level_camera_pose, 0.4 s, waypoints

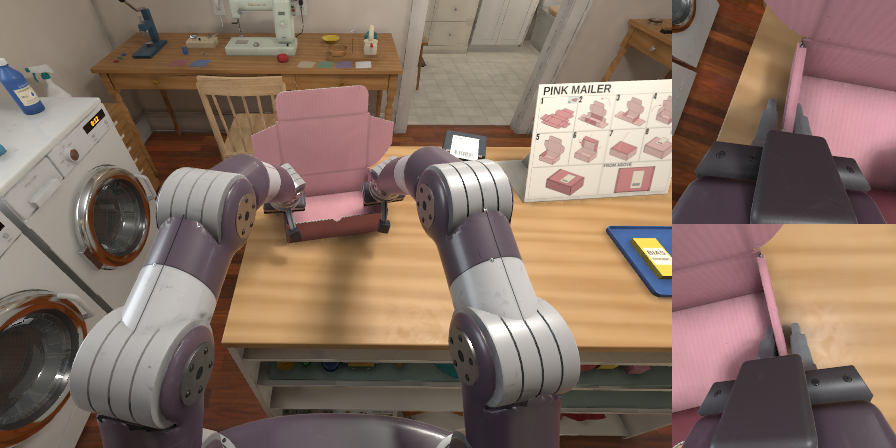R 111 591 638, 2 82 58, 99 -10 11, 21. L -137 597 610, -17 83 53, 98 8 19, 22. Base. Head 0 47. Camera 1485, 0 73 68, 100 0 0
R528648409502582558599490511021 L466649403483583553598508519022 B500500500 E500500

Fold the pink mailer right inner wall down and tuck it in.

R528652410503582557599489510021 L465652403481581555598510520021 B500501500
